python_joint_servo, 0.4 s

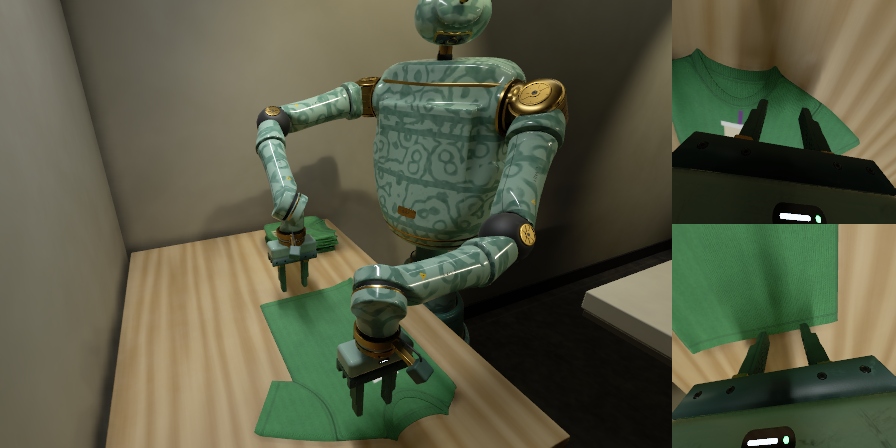R joints 86 19 -118 85 -116 69 -22, 459 -100 56, 0 0 -100, 96 -29 0, 44. L joints 49 16 -28 55 68 -112 -58, 568 269 56, 1 0 -100, 96 -29 1, 44. Torso joints 394. Base. Camera 898 546 560, -61 -68 -40, -74 67 0
right.servo_j([1.497, 0.339, -2.051, 1.488, -2.022, 1.209, -0.386])
right.gripper.move(0.044)
left.servo_j([0.862, 0.288, -0.496, 0.963, 1.182, -1.962, -1.008])
left.gripper.move(0.044)
torso.move(0.394)
base.move(0.000, 0.000, 0.000)

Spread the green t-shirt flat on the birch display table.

right.servo_j([1.440, 0.315, -2.057, 1.417, -2.033, 1.169, -0.396])
left.servo_j([0.874, 0.264, -0.525, 0.850, 1.116, -1.824, -1.098])
